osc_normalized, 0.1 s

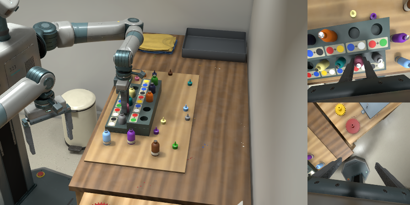R 440 -265 248, 0 0 -100, -54 -84 0, 128. L 467 241 71, 0 0 -100, 24 -97 0, 33. Base. Camera 1209 -1159 1211, -32 75 -57, 92 40 0

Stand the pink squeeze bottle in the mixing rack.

[0.000, 0.000, 0.000, 0.000, 0.000, 0.000, -1.00, -0.002, 0.001, -0.013, 0.000, 0.000, 0.000, 0.52, 0.000, 0.000, 0.000]
